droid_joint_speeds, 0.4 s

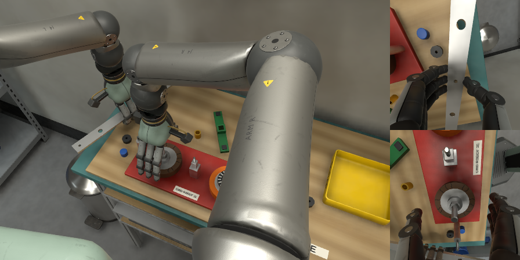R joints 90 13 -113 88 -67 1 1, 521 -44 94, 1 0 -100, -96 27 -1, 126, tips 0 -76 145, 23 74 146, 0 74 147, -23 74 147. L joints 85 4 -116 46 -67 14 10, 652 96 71, -1 0 -100, 59 81 -1, 26, tips 0 23 145, 23 -20 147, 0 -20 146, -23 -20 146. Torso joints 891. Base. Camera 80 -229 838, 57 12 -82, 16 -99 -4

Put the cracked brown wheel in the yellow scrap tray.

[-0.09, -0.03, -0.04, -0.09, 0.07, -0.05, -0.05, 0.07, 0.000, 0.021, 0.000, 0.000, -0.023, 0.000, 0.000, -0.021, 0.000, 0.000, -0.021, 0.000, 0.00, 0.00, 0.00, 0.00, 0.00, 0.00, 0.00, 0.91, 0.000, 0.000, 0.000, 0.000, 0.000, 0.000, 0.000, 0.000, 0.000, 0.000, 0.000, 0.000, 0.000, 0.000, 0.000, 0.000]
